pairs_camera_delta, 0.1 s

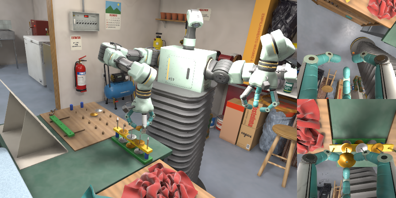R -33 128 909, -8 93 36, -22 -37 90, 39, tips 0 -27 132, 24 14 133, -24 14 132. L 399 37 794, -7 93 36, -99 -3 -13, 31, tips 0 23 132, 20 -12 133, -20 -12 133. Base. Camera 1410, 8 -93 -36

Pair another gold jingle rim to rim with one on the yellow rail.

R: position x=+0 y=+10 z=+3 grip=-15 thumb thumb_x=+0 thumb_y=+3 thumb_z=-1 index index_x=-4 index_y=-3 index_z=-3 middle middle_x=+3 middle_y=-1 middle_z=-1 | L: position x=+0 y=+0 z=+0 grip=+1 thumb thumb_x=+0 thumb_y=+0 thumb_z=+0 index index_x=+0 index_y=+0 index_z=+0 middle middle_x=+0 middle_y=+0 middle_z=+0 | base forward=+0 left=+0 turn_left=+0.0
